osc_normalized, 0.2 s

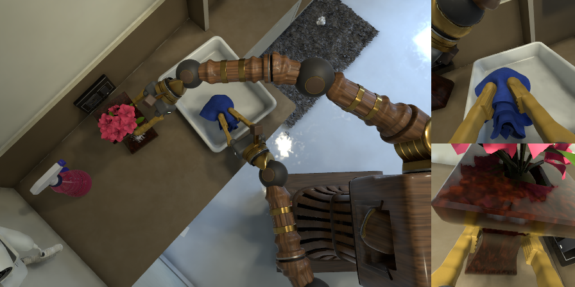R 772 -335 113, 78 42 -46, 47 -88 -1, 55. L 516 -338 107, 51 -81 -27, -85 -53 0, 13. Camera 554 -104 1009, 0 -17 -98, -100 3 0

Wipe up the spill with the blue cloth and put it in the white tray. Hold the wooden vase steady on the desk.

[0.000, 0.000, 0.000, 0.000, 0.000, 0.000, 0.06, 0.000, 0.000, 0.000, 0.000, 0.000, 0.000, 0.84]
